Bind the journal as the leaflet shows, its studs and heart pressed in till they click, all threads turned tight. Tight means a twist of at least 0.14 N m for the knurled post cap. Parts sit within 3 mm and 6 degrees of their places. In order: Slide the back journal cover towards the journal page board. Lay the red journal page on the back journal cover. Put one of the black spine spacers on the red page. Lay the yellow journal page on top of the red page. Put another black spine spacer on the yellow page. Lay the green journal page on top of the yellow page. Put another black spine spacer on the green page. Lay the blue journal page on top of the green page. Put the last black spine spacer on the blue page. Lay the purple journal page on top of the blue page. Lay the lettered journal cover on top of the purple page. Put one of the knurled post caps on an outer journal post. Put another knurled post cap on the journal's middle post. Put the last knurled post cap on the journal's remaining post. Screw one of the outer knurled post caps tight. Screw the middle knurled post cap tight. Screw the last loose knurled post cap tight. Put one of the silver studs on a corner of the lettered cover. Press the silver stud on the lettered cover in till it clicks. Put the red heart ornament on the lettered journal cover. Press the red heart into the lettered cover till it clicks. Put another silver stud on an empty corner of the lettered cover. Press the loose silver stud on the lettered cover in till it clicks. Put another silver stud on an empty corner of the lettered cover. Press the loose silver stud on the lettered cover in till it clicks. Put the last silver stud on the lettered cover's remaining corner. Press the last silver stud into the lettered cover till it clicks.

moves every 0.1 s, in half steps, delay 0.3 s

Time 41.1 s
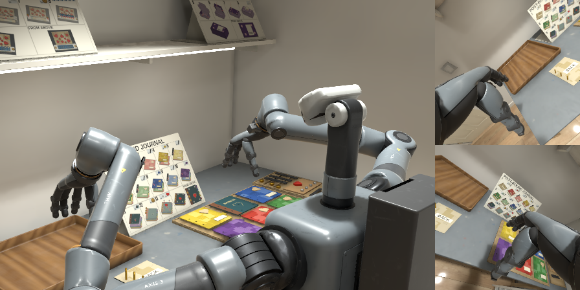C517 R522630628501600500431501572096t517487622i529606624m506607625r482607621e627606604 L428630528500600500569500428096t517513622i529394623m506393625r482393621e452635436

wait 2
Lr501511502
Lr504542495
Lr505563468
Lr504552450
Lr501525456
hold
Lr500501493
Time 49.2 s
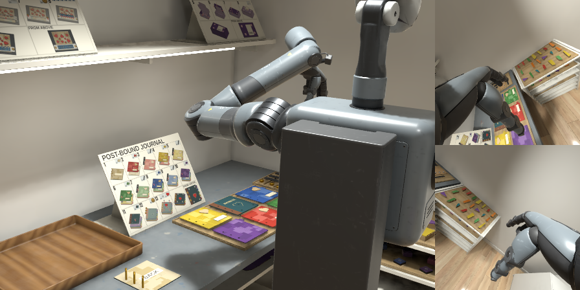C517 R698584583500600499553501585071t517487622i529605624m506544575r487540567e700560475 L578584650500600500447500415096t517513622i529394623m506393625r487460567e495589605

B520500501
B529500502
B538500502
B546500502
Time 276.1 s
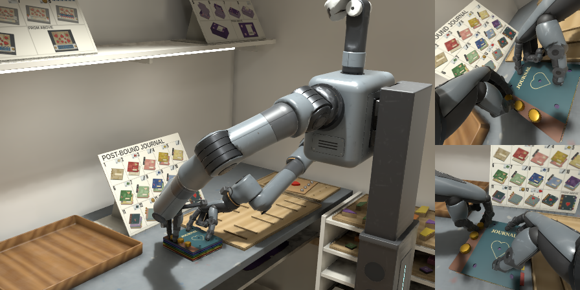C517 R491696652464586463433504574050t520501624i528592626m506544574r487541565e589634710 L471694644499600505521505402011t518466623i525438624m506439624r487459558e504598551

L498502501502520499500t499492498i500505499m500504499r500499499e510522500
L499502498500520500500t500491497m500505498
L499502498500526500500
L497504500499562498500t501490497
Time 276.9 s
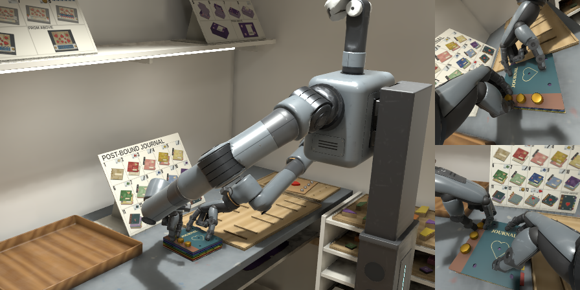C517 R491696652464586463433504574050t520501624i528592626m506544574r487541565e589634710 L470694643501600505462505407011t517466623i525438624m506438624r486457556e504607559

L500500500499524498500m500507497
L500500497t501488496i500505498m500506497
L499500498t501489497m500505498
L500502500497492500500t501492498i500503499m500504498
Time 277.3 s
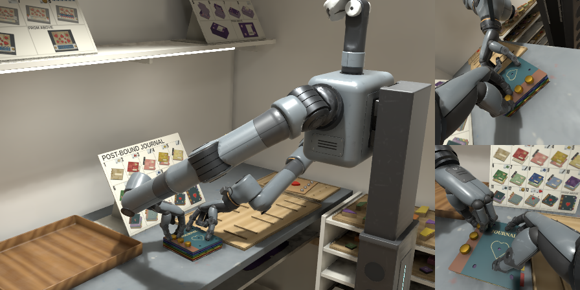C517 R490696652464586463433504574051t520500624i528591626m506544574r487541565e589634710 L470694643504600503421505439011t517467623i525439624m506439624r486457556e498609573

L502502499498452501500t500498500i500501500m500502500
L502500499498406501500t500501500i500500501m500499500
L502500499500384500500i500499500
L500500500501386502500i500500501m500502500r500502507
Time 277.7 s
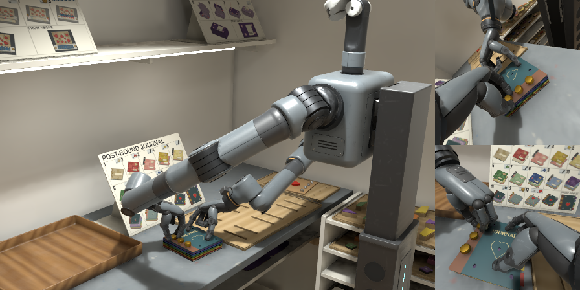C517 R490696652464586463433504574050t520500624i528591626m506544574r487541565e589634710 L470694643503600503430505429012t516467623i525439624m506438624r486457556e500609569

L498500501501418502500t501499500m500502499r500503511
L497500502501452502500t501494498i500503499m500505498r500502508
L496502501501468502500t502488497i500506498m500507497r500500501
L497502500501472502500t502487496i499507497r500500497
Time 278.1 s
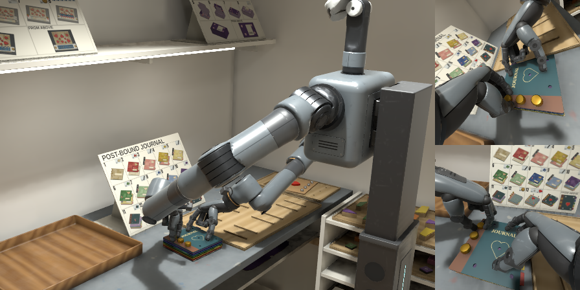C517 R491696652465586463433504574050t520501624i528592626m506544574r487541565e589634710 L471694643500600504498504400015t516468623i525438625m506436625r487459562e506603552

L497502500500472500500t501489497i500506498r500500497
L496502501500474500500t501492498i500505499m500504499r500500497
L496504501500474500500t501491498r500500497
L497504502500472500500
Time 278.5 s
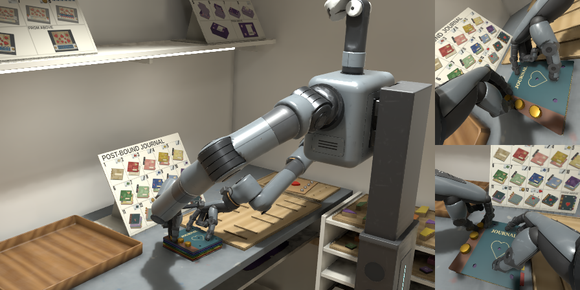C517 R490696652464586463433504574050t520501624i528592626m506544574r487541565e589634710 L471694643499600505517505402012t517466623i525439624m506437624r487460563e505600551

L497504502500478500500m500505498r500499497
L496504501500498500500
L497504500499516498500t502492498i500503499m500503499r500499498
L498504497499524498500t502494498i500502499m500501499r500499499
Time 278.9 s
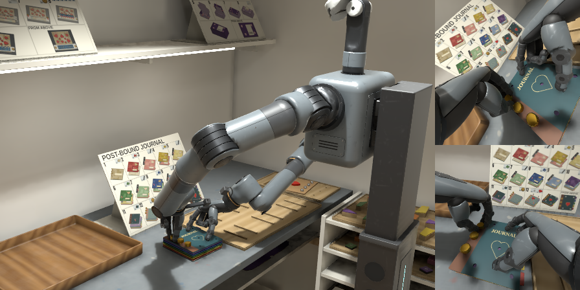C517 R491696652464586463433504574050t520501624i528592626m506544574r487541565e589634710 L471694644498600505536505407012t516467623i525439625m506437625r487460560e501593553

L496504498502526499500t501496499i500502499
L497504500502526499500t500498499i500502499m500501499r500500501
L497504500500526500500t500495499i500504499m500502500
L497504500500526500500t500492498i500506499m500504499r500500501
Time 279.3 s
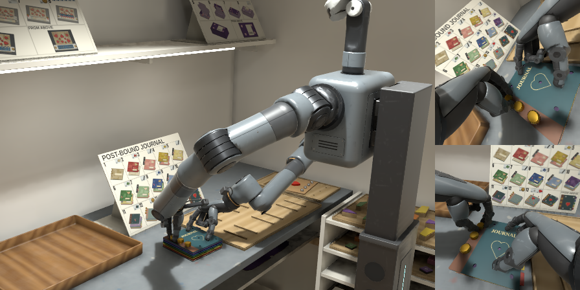C517 R491696652464586463433504574050t520501624i528592626m506544574r487541565e589634710 L471694644499600504526504404012t517466623i525438625m506437624r487458558e503596552

L497504500502526499500t500488496i499507498m500506498r500499499
L497504500502530499500t500490497m500505498
L497504500500558500500t500492497i500506498
L496504501500594500500t499493498i500505498m500504499r500500499
